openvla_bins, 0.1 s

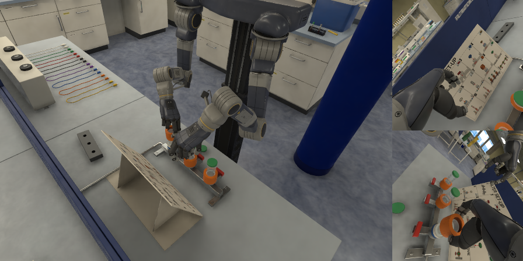R -105 -2 1046, -13 80 59, 41 58 -70, 51, tips 15 14 124, 23 80 125, 7 80 126, -10 43 56, -22 42 51. L -33 80 811, -4 73 68, 95 -19 26, 56, tips 15 -11 124, 24 -82 126, 6 -82 125, -10 -40 66, -22 -39 59. Base. Camera 895, 4 -73 -68

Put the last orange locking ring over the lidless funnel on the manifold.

128 129 128 134 125 132 96 128 128 128 128 128 128 128 128 128 128 128 128 128 128 128 128 128 128 128 128 128 149 128 128 128 128 128 128 128 128 128 128 128 128 128 128 128 128 128 128
